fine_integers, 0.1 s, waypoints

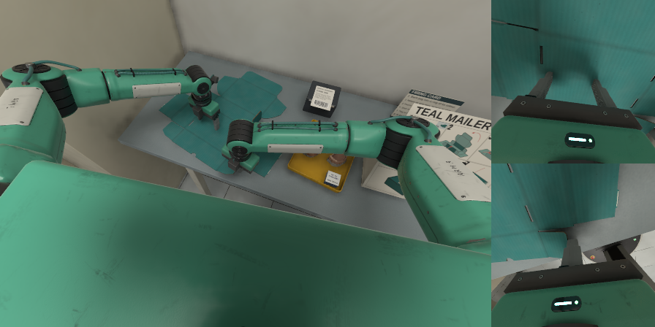R 413 99 35, 3 5 -100, -38 -92 -6, 0. L 603 274 15, 0 0 -100, -40 -91 0, 80. Base. Camera 114 13 687, 44 10 -89, 21 -98 0
41344,9930,3519,-30272,5929,-248,0,60257,27446,1501,30732,-6487,47,7971,0,0,0

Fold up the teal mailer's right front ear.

41766,10398,4286,-29838,5844,-411,0,60069,27378,673,30592,-6592,86,8000,-6,7,1
